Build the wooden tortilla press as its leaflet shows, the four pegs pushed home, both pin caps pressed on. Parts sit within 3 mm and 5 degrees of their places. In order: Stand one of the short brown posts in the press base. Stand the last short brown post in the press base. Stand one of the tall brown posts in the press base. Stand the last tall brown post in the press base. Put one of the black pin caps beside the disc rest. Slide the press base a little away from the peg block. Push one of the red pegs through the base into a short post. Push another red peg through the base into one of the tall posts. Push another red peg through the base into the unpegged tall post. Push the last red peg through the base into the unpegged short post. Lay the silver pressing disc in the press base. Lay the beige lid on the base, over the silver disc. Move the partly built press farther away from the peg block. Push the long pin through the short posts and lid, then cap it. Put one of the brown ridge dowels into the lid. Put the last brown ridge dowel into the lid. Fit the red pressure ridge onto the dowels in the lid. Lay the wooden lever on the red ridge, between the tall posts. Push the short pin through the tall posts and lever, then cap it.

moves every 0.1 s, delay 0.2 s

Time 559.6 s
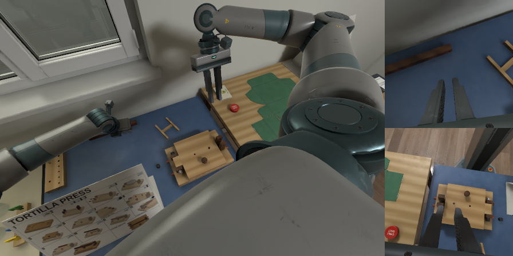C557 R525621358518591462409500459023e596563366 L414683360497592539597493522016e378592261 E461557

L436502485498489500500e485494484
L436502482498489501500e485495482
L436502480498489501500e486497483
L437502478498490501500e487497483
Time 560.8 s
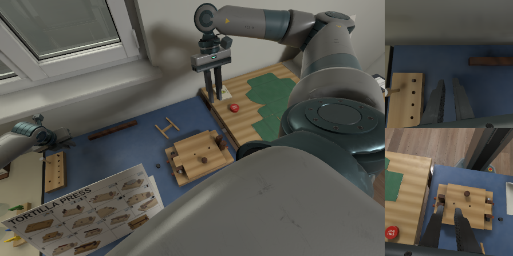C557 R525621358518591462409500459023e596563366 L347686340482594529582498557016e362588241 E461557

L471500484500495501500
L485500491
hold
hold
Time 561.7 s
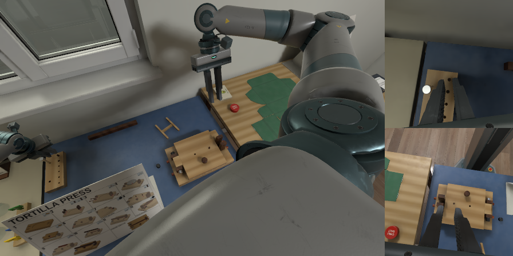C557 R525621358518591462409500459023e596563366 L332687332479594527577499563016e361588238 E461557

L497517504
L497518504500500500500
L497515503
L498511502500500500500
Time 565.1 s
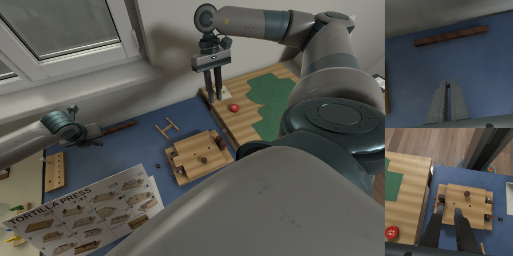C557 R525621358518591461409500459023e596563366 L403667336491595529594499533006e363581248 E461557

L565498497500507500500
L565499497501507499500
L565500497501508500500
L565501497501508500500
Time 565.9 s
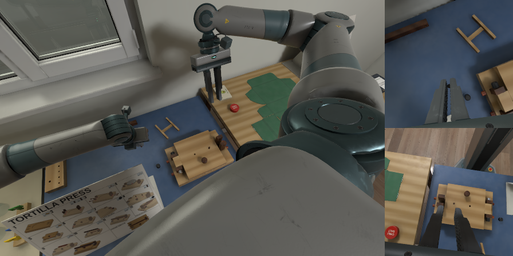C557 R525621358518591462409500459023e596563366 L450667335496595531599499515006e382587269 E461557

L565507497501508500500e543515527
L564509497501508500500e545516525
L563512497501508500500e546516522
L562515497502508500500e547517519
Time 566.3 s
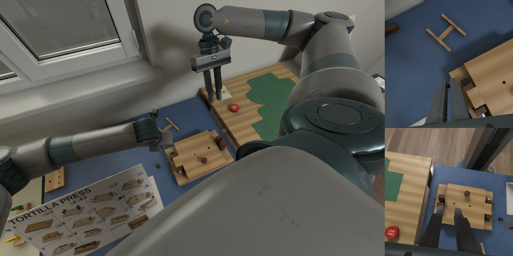C557 R525621358518591462409500459023e595563366 L473670334499595532600500505006e397592278 E461557

L561519497502508499500e548519515
L556523497502508499500e545519511
L549524497501508500500
L536521497501506500500
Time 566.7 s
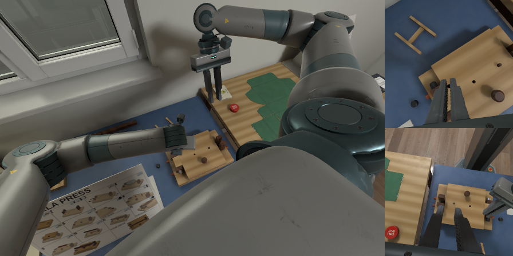C557 R524621358518591462409500459023e595563366 L494677333502594534600499496006e413599284 E461557

L525515497501504500500
L512508498
hold
L500500499
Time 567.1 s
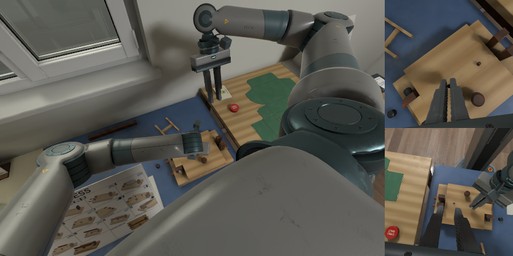C557 R524621358518591462409500459023e595563366 L505684333503594534599500490006e423603285 E461557

hold
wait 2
L500500499500501500500
hold
L500501499
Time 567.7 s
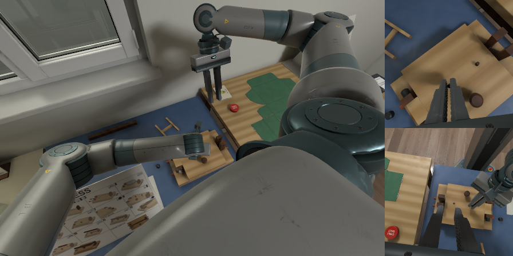C557 R524621358518591462409500459023e595563366 L505684333504594534599500490006e423604285 E461557

L501501499
L501503499
L501503499
L500504499
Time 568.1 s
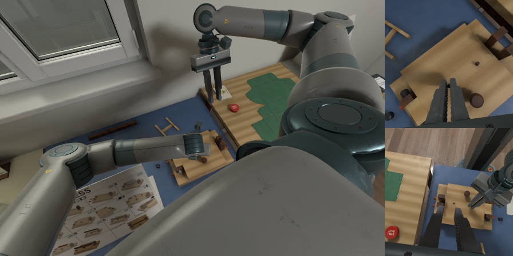C557 R524621358518591462409500459023e595563366 L505685333504594534599500489006e423604285 E461557

L500505499
L500506499
L500506499500500500500
L500504499
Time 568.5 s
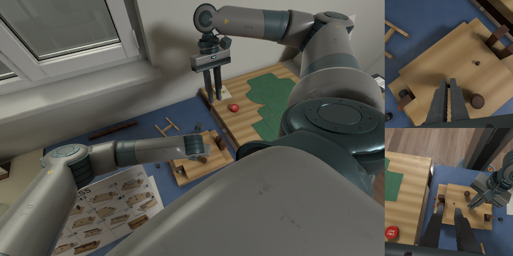C557 R524621358518591462409500459023e595563366 L505687333504594534599500489006e424605285 E461557

L500503499
L500502499
hold
hold
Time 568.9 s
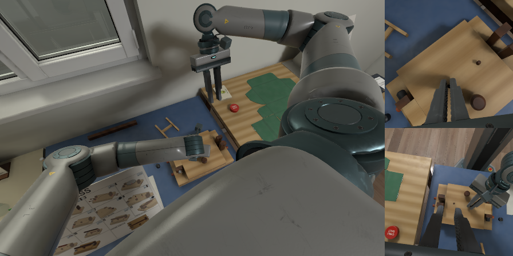C557 R524621358518591462409500459023e595563366 L505688333504594534599500489006e424606284 E461557

hold
L500500499500500500510
hold
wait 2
L500498498
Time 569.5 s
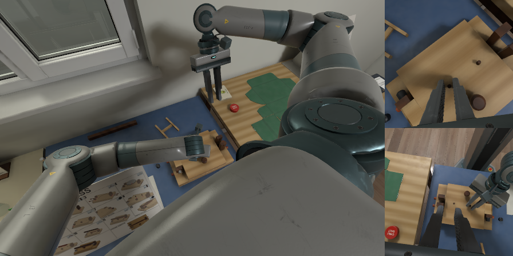C557 R524621358518591461409500459023e595563366 L505688333504594534599500489016e424606284 E461557

hold
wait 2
L499493498
L499486497
L497475495e493486506
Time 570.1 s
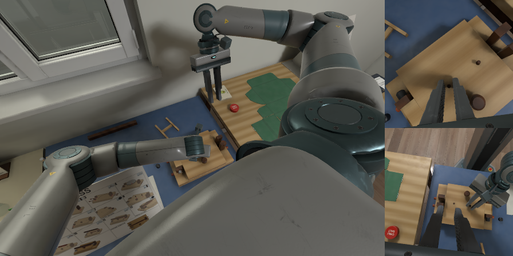C557 R524621358518591462409500459023e595563366 L505688333504594534599500489016e424606284 E461557

L494466492e488481507
L486458489499499500500e480477506
L477454487498497499500e472476503
L467453484498496499500e465474499
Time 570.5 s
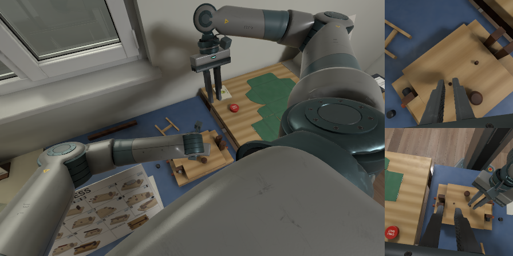C557 R524621358518591461409500459023e595563366 L504679331504594534599500489016e419600286 E461557

L461453482498496499505
L456454480498495499500
L454456479497495498503
L452459478497495498500
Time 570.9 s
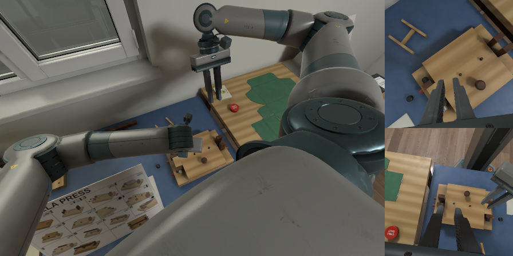C557 R524621358518591461409500459023e595563366 L492662326504594533600498493021e405591284 E461557

L451462476497496498500e450474477
L449465475497496498500
L448468474497496497505
L446471473496495497500
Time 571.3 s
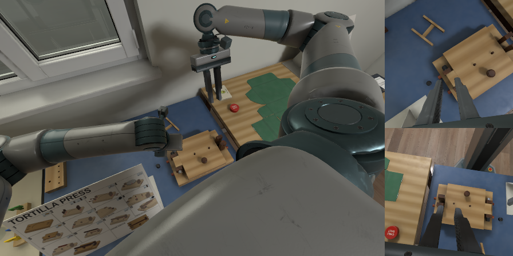C557 R525621358518591461409500459023e595563366 L475648319505595530600496499024e388582276 E461557

L446473471496495497500
L445476470496495498500e453476453
L445478469496495498504
L444481468496496498500
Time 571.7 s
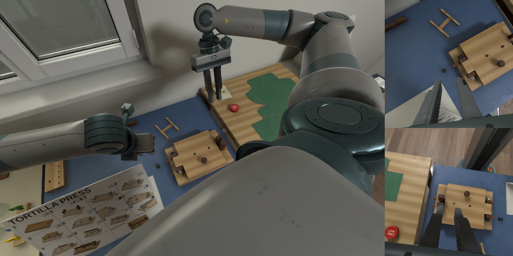C557 R525621358518591461409500459023e596563366 L456638310507596527600492505029e370575261 E461557

L444484466496495499503
L444487465495495500500
L444489464495495501500
L444492463495495501500
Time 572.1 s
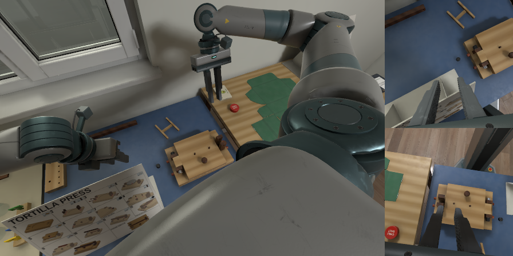C557 R525621358518591461409500459023e596563366 L437631299507597523599490511036e356568240 E461557

L444494462495495502500e479485435
L444497460495495504500e483485436
L445500459495494505500e487485438
L446503457496494506500
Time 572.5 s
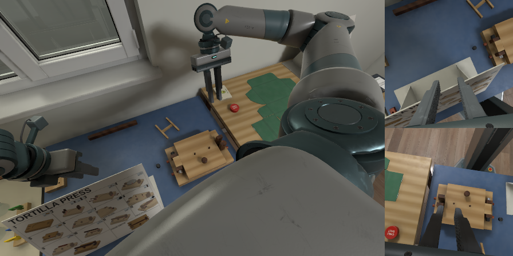C557 R525621358518591461409500459023e596563366 L417629286505598517598492518036e348562217 E461557

L447505457496494506500
L448508456496494507500
L449512456497494508500
L451516455498494508500
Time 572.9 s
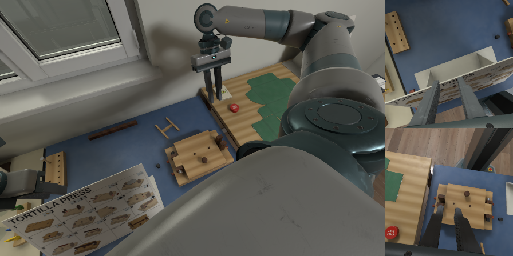C557 R525621358518591461409500459023e596563366 L397630272497599513597499525036e346559194 E461557

L453519454499494509500
L456524455500494509500
L458528456501495509500
L462533458503495508500
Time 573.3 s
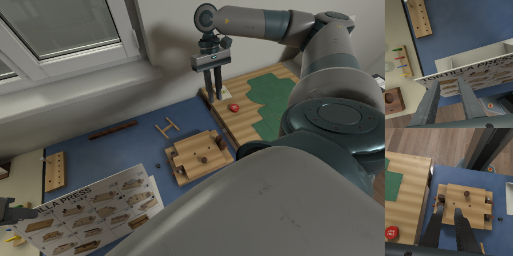C557 R525621358518591462409500459023e596563366 L380636256487599510594509532036e349560172 E461557

L466538459505496508500
L473543462506496507500
L478548465508497505500
L485552471510498503500
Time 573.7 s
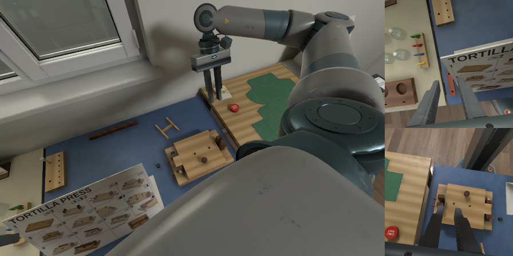C557 R525621358518591462409500459023e596563367 L366649242477596513591517538036e355562154 E461557

L490556476511500501500
L498559482512501499500
L503560487513501498500e503510496
L509558491514502496500
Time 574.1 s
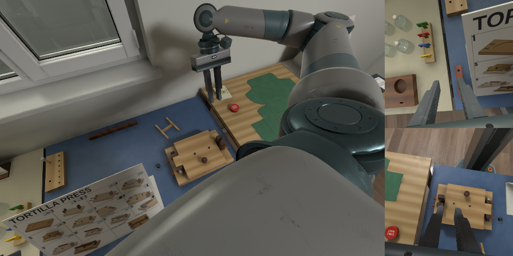C557 R525621358518591462409500459023e596563367 L360668232473594523590515542036e360563144 E461557

L512552495513503495500
L512541497510503495500
L510528499507502496500
L507514500
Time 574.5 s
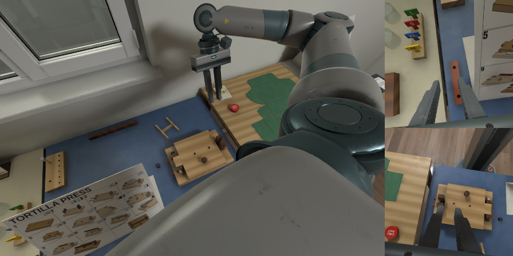C557 R525621358518591462409501459023e596563367 L363688229479590538591504541036e361568145 E461557

L504505500502500499500
hold
hold
hold
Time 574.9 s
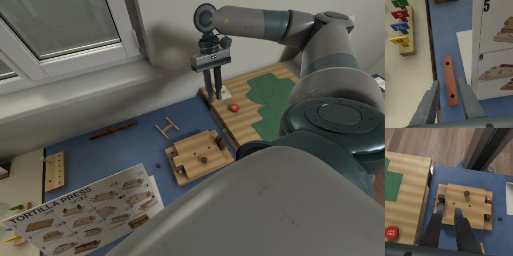C557 R525621358518591462409501459023e596563367 L365694229482589543592500540036e361571146 E461557

hold
hold
L500499500
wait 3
L500502501
L500505503
L499511506500499500500
L498515508
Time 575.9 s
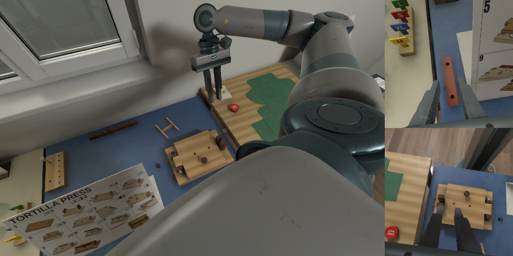C557 R525621358518591462409501459023e596563367 L364694229482588543592500540036e361571146 E461557

L497518509
L497518509
L498515507
L499511505
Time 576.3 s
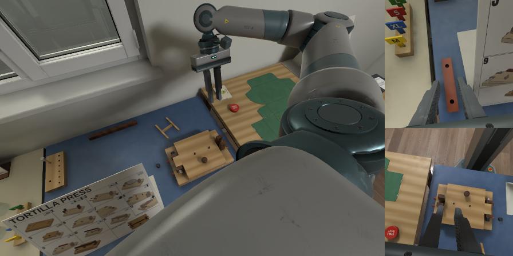C557 R525621358518591462409501459023e596563367 L363700232481589543591500541036e360576151 E461557

L499506502
hold
hold
hold
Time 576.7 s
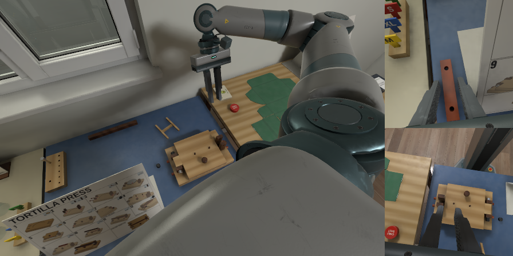C557 R525621358518591462409501459023e596563367 L363704234481589543591500541036e359579153 E461557

L501499500501500501463
hold
hold
L500499499500500500500
hold
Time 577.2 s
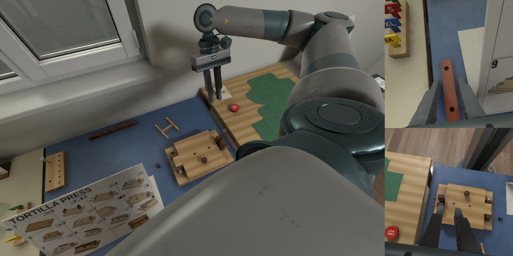C557 R525621358518591462409501459023e596563367 L363704234481588543591500541036e360579153 E461557

hold
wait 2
L501496500
L501492500
L499485501500499500500
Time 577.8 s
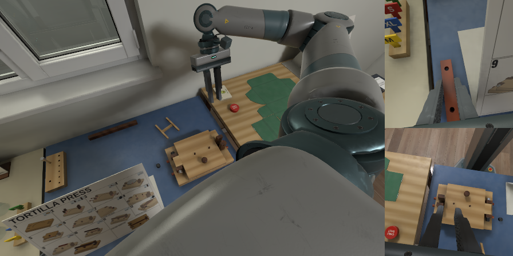C557 R525621358518591462409501459023e596563367 L363704234481588543591500541023e360579153 E461557

L497478502
L493470506500498500500e497481496
L488464510500496500500e496479497
L483458515500495500500
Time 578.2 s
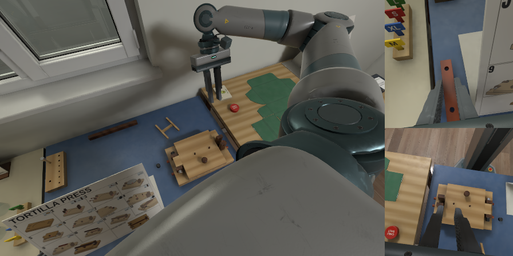C557 R525621358518591462409501459023e596563367 L362698235480588543591500542023e359575151 E461557

L480453518500494500500
L479448521500495500500
L480444522500495500500
L482442524
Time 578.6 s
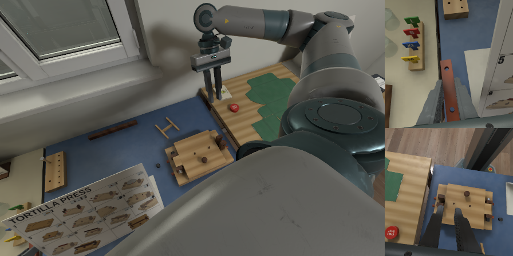C557 R525621358518591462409501459023e596563367 L356683240478588541588500547023e358567149 E461557

L485441525501498500500
L489441526501500500500
L494441527500502500500
L501442528500505500500
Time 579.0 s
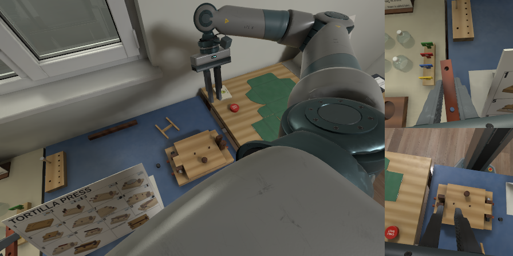C557 R525621358518591462409501459023e596563367 L349662249476588541586500551023e358561148 E461557

L508443530500508500500e493489513
L517448533500511500500e490489519
L526453537500514500500
L535462540500517500500
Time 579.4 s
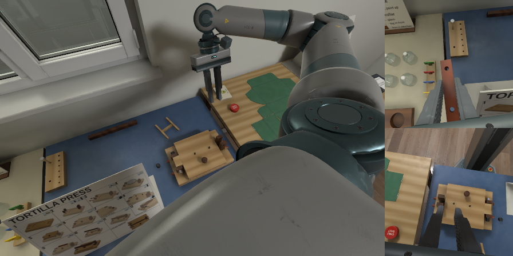C557 R525621358518591462409501459023e596563367 L350642259479588542589500545023e356557151 E461557

L541469541500518500500
L547479541500520500500
L550487542501520500500e485499549
L553494541501520499500
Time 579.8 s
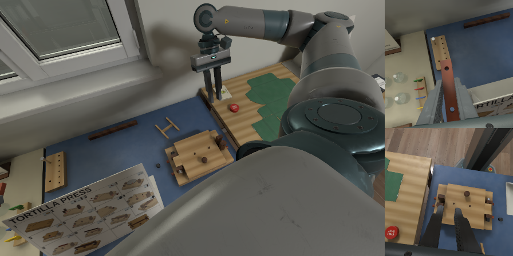C557 R525621358518591462409501459023e596563367 L362629274488589545597500526023e351556163 E461557

L554499541500520499500
L554504540500519500500
L554507540500519500500
L554510539501518500500e496510561
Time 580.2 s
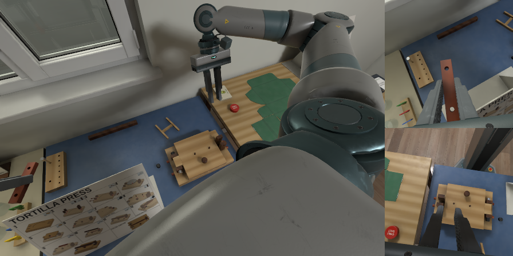C557 R525621358518591462409501459023e596563367 L380628289500589546600500501023e347557183 E461557

L554512538501518500500e500508564
L554514536501517500500
L554515535500516500500
L555516534500516499500
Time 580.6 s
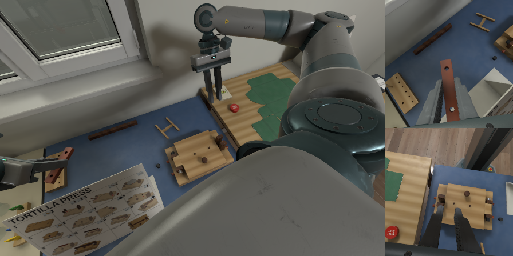C557 R525621358518591462409501459023e596563366 L400631303510588546598500479023e346560205 E461557

L555517533500515499500
L555518531501515500500e517515559
L555519530501515500500
L556519528501515500500
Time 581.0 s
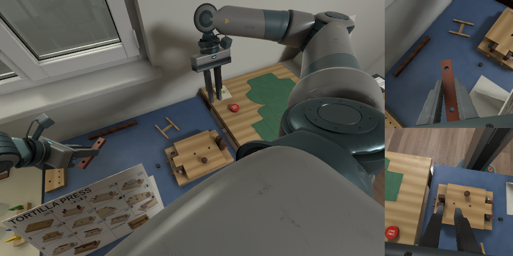C557 R525621358518591462409501459023e596563366 L419638315519589542592500460023e351566227 E461557

L557520526500515500500
L558520524500514500500
L558521522501514500500e532517550
L558521520501514499500e534516547
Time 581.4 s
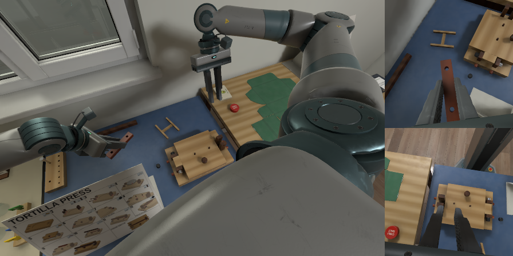C557 R525621358518591462409501459023e596563366 L439645325526589538583500444023e360572247 E461557

L559522516501514499500
L560522513500513500500
L560523511501513500500
L560524508501513500500
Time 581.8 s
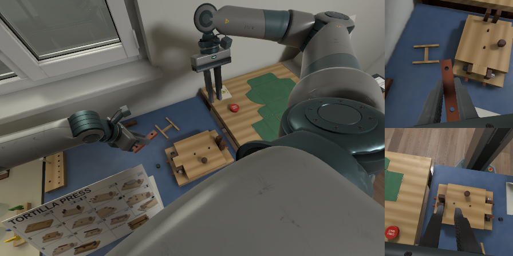C557 R525621358518591462409501459023e596563366 L460653333533589533571499430023e372578263 E461557

L559526506501512500500
L559527503500512500500e545520531
L559528502500511500500e546520528
L558530500500511500500e547520525
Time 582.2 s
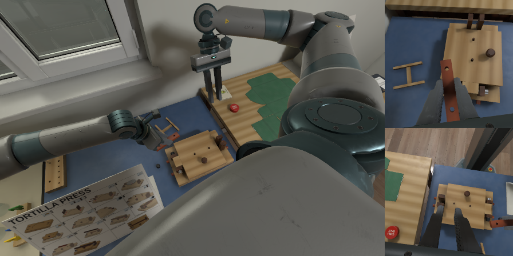C557 R525621358518591462409500459023e596563366 L481663336537589528560500420023e388585275 E461557

L556531500501510499500e548523521
L553533499501510500500
L548531499501509500500
L537525498501506500500
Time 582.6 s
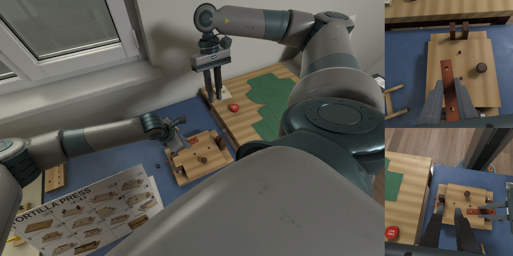C557 R525621358518591462409500459023e595563366 L502674337541588522548499412023e404593283 E461557

L526518498500504500500
L514509498
hold
hold
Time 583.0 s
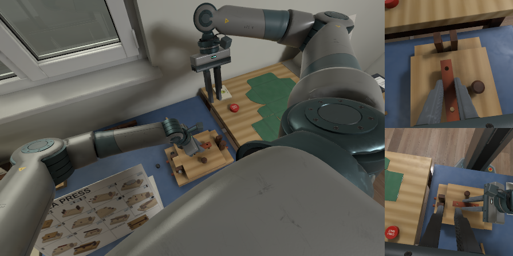C557 R524621358518591462409500459023e595563366 L515683337543589519541499409023e415598285 E461557

L499499499
hold
hold
L500499499
L500500499501500499500
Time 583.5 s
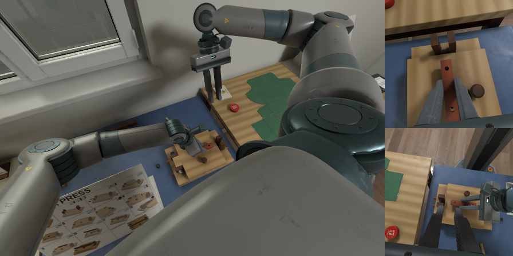C557 R524621358518591462409500459023e595563366 L515684337543589518541499409023e415598285 E461557

L501500499
L501501499501501500500
L501501499
L500503499
L500503499
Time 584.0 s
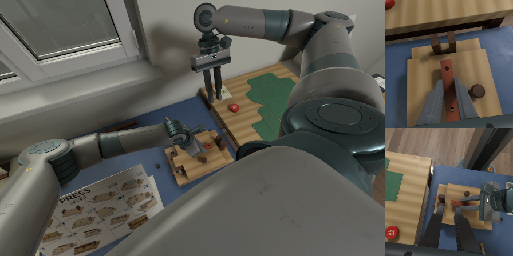C557 R524621358518591462409500459023e595563366 L516684337543588519540500408023e416599285 E461557

L500504498
L500504498
L500505498
L500505499
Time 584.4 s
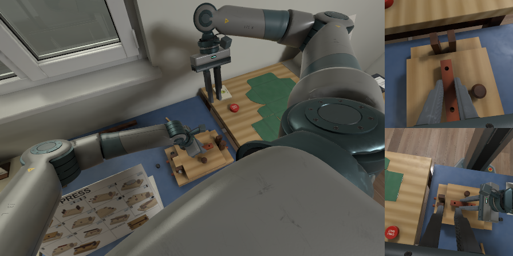C557 R524621358518591462409500459023e595563366 L516686337543588519540500408023e416600285 E461557

L500504499
L500503499
hold
hold
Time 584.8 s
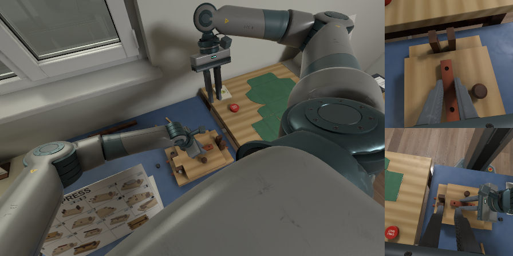C557 R524621358518591462409500459023e595563366 L516688337543588519540500408023e416601284 E461557

hold
L499500498500500500500
hold
hold
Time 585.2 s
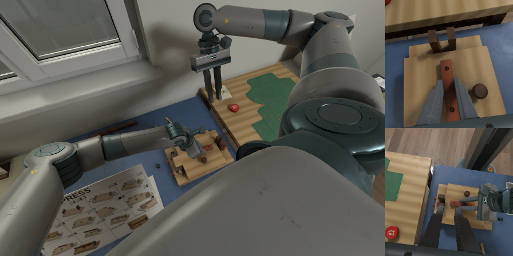C557 R524621358518591462409500459023e595563366 L516688337543588519540500408023e416601284 E461557

L498500498
hold
L498499498
L498499498
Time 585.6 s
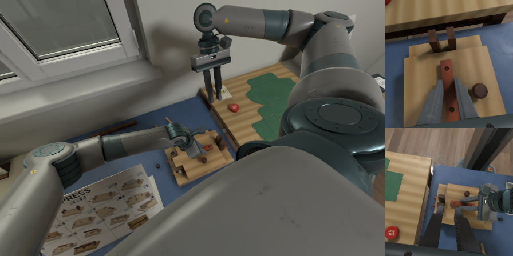C557 R524621358518591462409500459023e595563366 L515688337543588519540500408023e416601284 E461557

hold
L498499499
hold
hold
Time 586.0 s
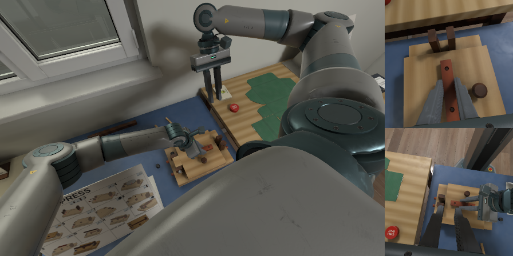C557 R524621358518591461409500459023e595563366 L515688337544588519540500408023e416601284 E461557

hold
L499499498
L500499498500500500510
L500499498500500500509
